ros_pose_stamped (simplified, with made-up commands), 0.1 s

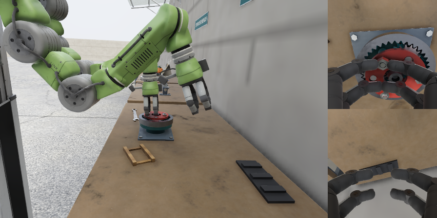R 547 -352 197, 40 -13 -91, 48 87 8, 25, tips 18 -21 131, 18 21 130, -18 20 131, -18 -20 131. L 486 -31 88, 9 -4 -99, 33 94 -1, 12, tips 18 14 130, 18 -14 131, -18 -7 127, -18 6 127. Base. Camera 258 -848 346, 31 91 -26, 95 -31 5
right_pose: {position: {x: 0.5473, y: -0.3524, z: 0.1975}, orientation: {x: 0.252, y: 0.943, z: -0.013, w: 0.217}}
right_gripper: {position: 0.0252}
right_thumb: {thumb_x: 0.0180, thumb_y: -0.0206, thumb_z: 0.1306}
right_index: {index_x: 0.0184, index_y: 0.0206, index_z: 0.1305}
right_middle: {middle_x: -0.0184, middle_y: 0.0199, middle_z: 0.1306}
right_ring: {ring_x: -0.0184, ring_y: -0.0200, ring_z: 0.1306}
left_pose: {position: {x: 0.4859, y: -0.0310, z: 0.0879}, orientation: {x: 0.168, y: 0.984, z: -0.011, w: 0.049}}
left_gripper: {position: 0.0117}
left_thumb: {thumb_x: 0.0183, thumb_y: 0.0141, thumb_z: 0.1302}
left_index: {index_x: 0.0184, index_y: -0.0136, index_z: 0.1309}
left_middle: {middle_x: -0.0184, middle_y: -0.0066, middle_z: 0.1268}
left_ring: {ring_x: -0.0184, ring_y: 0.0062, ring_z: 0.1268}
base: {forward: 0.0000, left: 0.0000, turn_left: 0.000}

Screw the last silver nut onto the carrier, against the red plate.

right_pose: {position: {x: 0.5469, y: -0.3522, z: 0.1974}, orientation: {x: 0.252, y: 0.943, z: -0.014, w: 0.217}}
right_gripper: {position: 0.0253}
right_thumb: {thumb_x: 0.0180, thumb_y: -0.0205, thumb_z: 0.1306}
right_index: {index_x: 0.0184, index_y: 0.0212, index_z: 0.1304}
right_middle: {middle_x: -0.0184, middle_y: 0.0201, middle_z: 0.1307}
right_ring: {ring_x: -0.0184, ring_y: -0.0202, ring_z: 0.1304}
left_pose: {position: {x: 0.4805, y: -0.0386, z: 0.0882}, orientation: {x: 0.404, y: 0.913, z: -0.024, w: 0.049}}
left_gripper: {position: 0.0000}
left_thumb: {thumb_x: 0.0183, thumb_y: 0.0082, thumb_z: 0.1273}
left_index: {index_x: 0.0184, index_y: -0.0030, index_z: 0.1254}
left_middle: {middle_x: -0.0184, middle_y: -0.0056, middle_z: 0.1267}
left_ring: {ring_x: -0.0184, ring_y: 0.0047, ring_z: 0.1263}
